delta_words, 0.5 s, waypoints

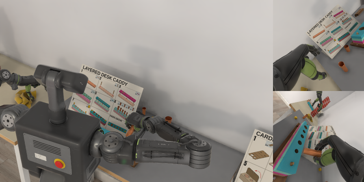R 33 1130 1327, -2 88 47, -76 -32 57, 20, tips 15 29 125, 24 63 126, 7 66 125, -10 43 56, -22 42 51. L -479 1118 1576, 32 94 16, -78 35 -52, 70, tips 15 -5 124, 24 -89 125, 6 -90 125, -10 -40 66, -21 -39 59. Base. Camera 1300, 3 57 82, 100 -4 0

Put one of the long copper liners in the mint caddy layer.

R left 35 down 3 tipaway 5 ccw 29 tipright 17 close 15t501510497i499494498m500496499r500500500l500500500 L right 0 open 1t500501500i500500500m500500500r500499500l500500500 B500500500
